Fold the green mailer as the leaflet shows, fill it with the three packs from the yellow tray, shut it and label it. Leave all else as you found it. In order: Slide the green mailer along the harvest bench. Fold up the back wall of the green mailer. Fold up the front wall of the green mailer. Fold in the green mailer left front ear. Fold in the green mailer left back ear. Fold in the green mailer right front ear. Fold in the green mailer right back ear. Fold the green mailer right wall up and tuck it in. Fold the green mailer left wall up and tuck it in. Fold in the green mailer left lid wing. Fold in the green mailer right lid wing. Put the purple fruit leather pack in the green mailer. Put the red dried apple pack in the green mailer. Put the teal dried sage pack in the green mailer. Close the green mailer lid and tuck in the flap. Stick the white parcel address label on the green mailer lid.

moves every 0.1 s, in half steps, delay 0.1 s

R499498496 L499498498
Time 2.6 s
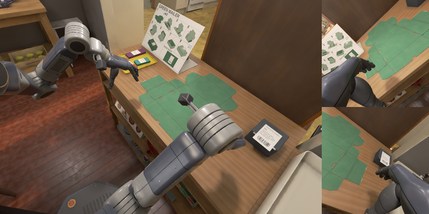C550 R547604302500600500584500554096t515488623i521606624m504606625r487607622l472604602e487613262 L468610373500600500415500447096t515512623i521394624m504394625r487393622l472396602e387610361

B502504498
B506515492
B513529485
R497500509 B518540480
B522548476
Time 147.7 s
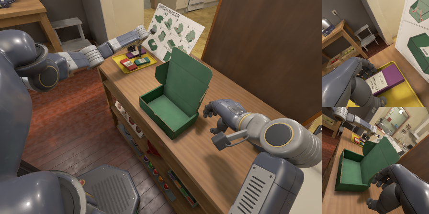C550 R546597318494597523479476595036t515521624i521573626m504572625r487573622l472575609e530595224 L467648493507599514562507422060t515488624i521411625m504416625r488416621l473414609e424608410

Lt500496500i500505500m500505500r500505500l500505500
Lt500496500m500505500r500505500
Lt500501500i500501500m500505500r500505500l500504500
Lt500497500i500503501m500500499r500500501l500501500
Lt501492499i500506500m500500499r500500501
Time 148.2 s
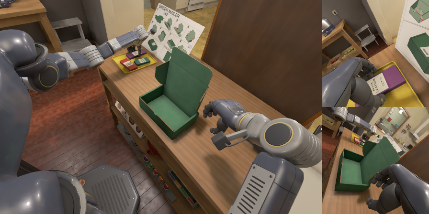C550 R546597318494597523479476595036t515521624i521573626m504572625r487573622l472575609e530595224 L467648493507599514562507422055t515486624i521411625m504422626r487422622l473420609e423608410

Lt501487498i500508500m500501499l500499500
Lt501490499i500509500m500503500r500502499
Lt500491499i500505500m500506499l500501500
Lt500491499m500508499l500502500
Lt500490499
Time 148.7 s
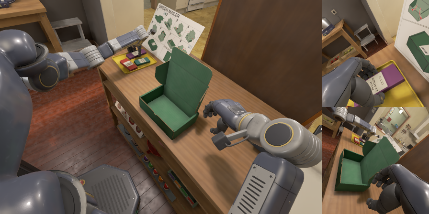C550 R546597318494597523479476595036t515521624i521573626m504572625r487573622l472575609e530595224 L467649493507599513562506422048t515482624i521418625m504420625r487420622l473420609e424608410

L498500499
L498488499
L498472499
L499446498e499474511
L499428498
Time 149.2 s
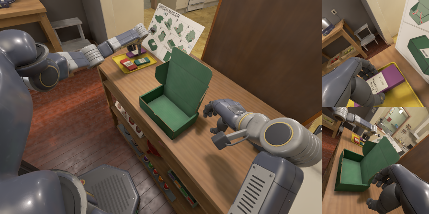C550 R546597319494597523479476595036t515521624i521573626m504572625r487573622l472575609e530595224 L467644493507599513562505422048t516482624i521419625m504421625r487421622l473422609e423606411

L497446497
L497478497
hold
hold
L500458485500504500500
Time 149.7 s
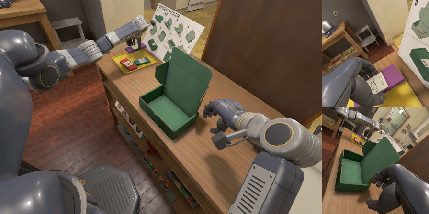C550 R546597319494597523479476595036t515521624i521573626m504572625r487573622l472575609e530595224 L467637493507599513562506422048t516482624i521419625m504421625r487421622l473422609e423603412

L499424469500512500500t498490499m500506500
R497498497 L499440440500524500500
L500476415500534500500e441542490
L501494399499540498500e437552483
L501498385499546498500e439554476
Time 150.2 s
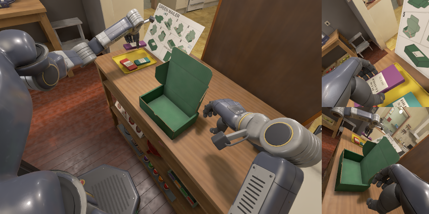C550 R546597319494597523479476595036t515521624i521573626m504572625r487573622l472575609e530595224 L468625475511599511541506409048t515482624i521419625m504421626r487421622l473422609e410610411

L503498376498550501500e445552470
L504496372498552501500e454546470
L504496372498552501500e460542470
L504498374498552501500e466536470
L504498374498552501500e473532471
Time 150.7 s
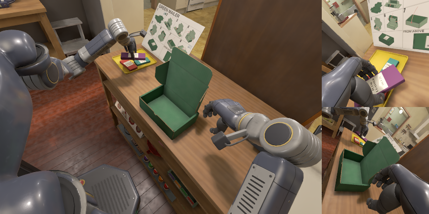C550 R546597319494597523479476595036t515521624i521573626m504572625r487573622l472575609e530595224 L469625438515599505490506401048t515482624i521419625m504421626r487421622l473422609e397622402

L504498374498552501500e479528473
L506496373498552501500e485524477
L506496373498552501500e490522480
L508498372498550501500e499518484
L515498375498550501500e510514493
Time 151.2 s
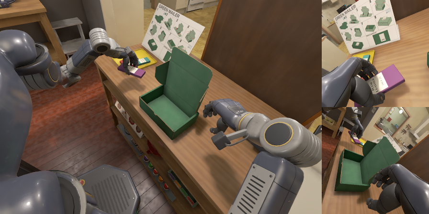C550 R546597319494597523479476595036t515521624i521573626m504572625r487573622l472575609e530595224 L470624407515599498449506414048t515483624i521419625m504421626r487421622l473422609e393629396

L531500380498550501500e528504504
L555502390498548501500e553494518
L574502399498544501500e576486525
L582502405498540501500e587482524
L588502409499538498500e590480515
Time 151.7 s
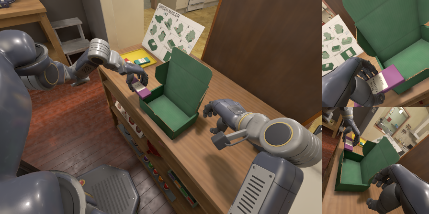C550 R546597319494597523479476595036t515521624i521573626m504572625r487573622l472575609e530595224 L486624377512599492418505444048t515482624i521419625m504421626r487421622l473422609e409626400

L590502415499538498500e590480507
L596504436499532498500e585478500
L609504474499518498500e577474500
L603518503498508499500e555484494
L572548512e517510487
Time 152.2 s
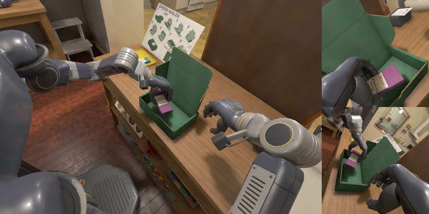C550 R546597318494597523479476595036t515521624i521573626m504572625r487573622l472575609e530595224 L514627364509599489406505465048t515482624i521419625m504421626r487421622l473422609e431620401

L539576511e484534480
L513590509e463548473
L500584506501498498500e459544473
L497562503e471532479
L498534501e484518488
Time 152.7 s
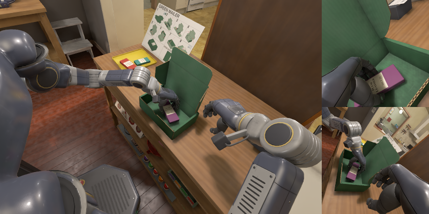C550 R546597318494597524479476595036t515521624i521573626m504572625r487573622l472575609e530595224 L519648366510599489407506465048t515482624i521419625m504421626r487421622l473422609e424630395

L498514501e494506495
hold
Lt498489498i499502500m501506498
hold
Lt499494499i500501500m501504499r500501500
Lt500499500i501500500m500501500r500501500
Lt500502500i501499500m499499500r500499500l500498500
Lt500503500i500497500m499497500r500497500l500497500
Lt500504500i500496500m500496500r500496500l500496500
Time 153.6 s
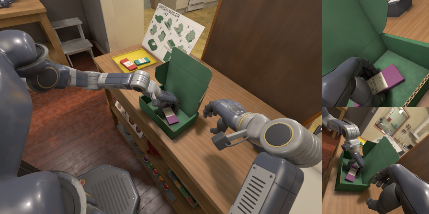C550 R546597318494597523479476595036t515521624i521573626m504572625r487573622l472575609e530595224 L519649366510599489407506465051t515484624i521418625m504419626r487420622l473421609e423631394

Lt500508500i500493500m500494500r500493500l500492500
Lt500509500i500495500l500494500
Lt500508500i500499500m500497500
Ll500498500
Lt500501500
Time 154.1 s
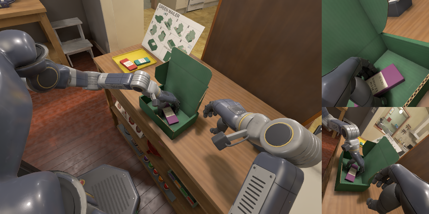C550 R546597318494597523479476595036t515521624i521573626m504572625r487573622l472575609e530595224 L519649366510599489407506465067t515494624i521412625m503413626r487413622l473413609e423631394

Lt500499500
hold
L498476501
L498428501
L491398497e543450531
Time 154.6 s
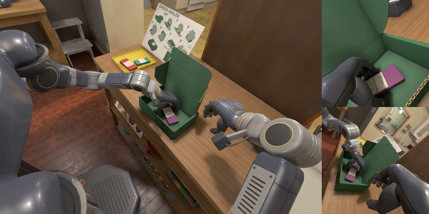C550 R546597318494597523479476595036t515521624i521573626m504572625r487573622l472575609e530595224 L519645366510599489407506464066t515494624i521413625m503413626r487412622l473411609e426628396

L475396493e536448531
L447418491e511468522
L412456486e472498510
L394484502500498500500e437518504
L396494537501494502500e413524501
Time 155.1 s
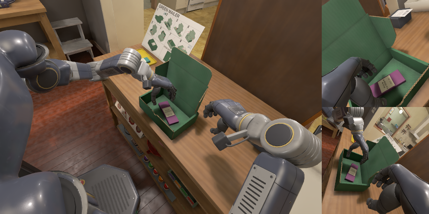C550 R546597318494597524479476595036t515521624i521573626m504572625r487573622l472575609e530595224 L505625364511599490407506464066t515494624i521413625m504413626r487412622l473411609e423623401

L405496568501494504500e401522496
L411498581501494504500e397520489
L417498585501492504500e401518481
L419496587501492504500e411514474
L427494591501490504500e424508475
